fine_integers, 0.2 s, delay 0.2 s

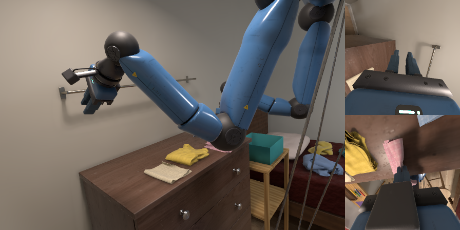R 439 -90 269, 10 16 -98, -11 -98 -17, 3. L 493 542 508, 81 12 -58, 59 -15 79, 22. Base. Camera -78 763 558, 70 -69 -18, -71 -70 -10
43931,-8999,26914,-29650,1760,-1337,264,49334,54169,50789,17798,16206,10313,2204,0,0,0

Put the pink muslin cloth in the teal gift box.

43866,-9552,28344,-29772,1721,-1831,437,49343,54172,50781,17798,16208,10310,2204,-8,9,2
